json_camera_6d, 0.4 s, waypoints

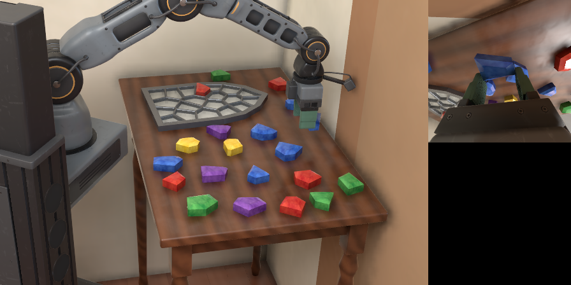R 220 -62 1742, -2 86 50, 11 50 -86, 56. Base. Camera 1680, 3 -86 -50
{"arm": {"position": [0.220, -0.062, 1.742], "rotation": [0.994, -0.041, 0.105, 0.112, 0.500, -0.859], "gripper": 0.056}, "base": [0.000, 0.000, 0.000]}

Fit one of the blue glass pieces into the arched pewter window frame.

{"arm": {"position": [0.109, -0.114, 1.818], "rotation": [0.984, -0.078, 0.162, 0.179, 0.502, -0.847], "gripper": 0.049}, "base": [0.000, 0.000, 0.000]}
